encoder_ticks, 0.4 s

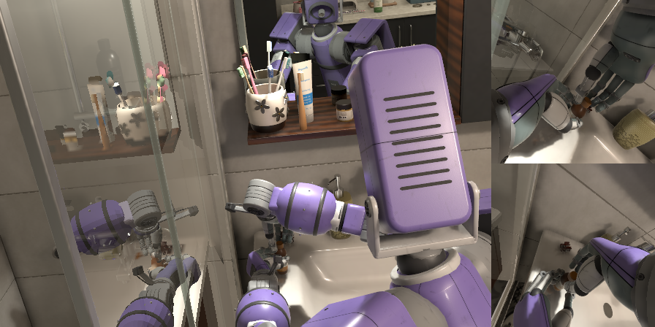R joints 92 20 -51 64 16 -105 87, 659 -240 94, 0 0 -100, 41 -91 0, 29, tips 15 26 124, 21 70 125, 4 70 125, -12 67 122. L joints 81 -9 -67 39 -137 1 -102, 657 -238 53, 12 -94 -33, -99 -10 -6, 25, tips 16 -25 124, 23 -65 126, 4 -65 125, -12 -61 121. Torso joints 416. Camera -292 635 938, 69 -58 -42, -68 -72 -12
3095,2274,1470,2776,2235,849,3042,29,15,26,124,21,70,125,4,70,125,-12,67,122,2965,1948,1289,2490,489,2062,888,25,16,-25,124,23,-65,126,4,-65,125,-12,-61,121,416

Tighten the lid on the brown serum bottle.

3084,2294,1471,2813,2243,858,3017,28,15,25,124,21,68,125,4,68,126,-12,69,122,2965,1947,1289,2489,488,2061,887,10,17,-63,108,20,-43,117,4,-54,121,-11,-55,119,416
